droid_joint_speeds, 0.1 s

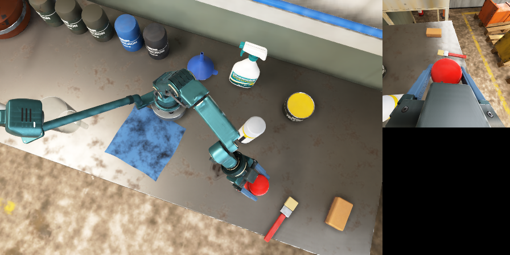R joints -14 20 82 21 36 -29, 429 119 1116, 60 37 -71, 51 -86 -2, 65. Camera 322 -69 1913, -19 10 -98, 44 90 1

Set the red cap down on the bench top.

[0.57, -0.21, 0.10, 0.93, 0.66, -1.57, 0.31]
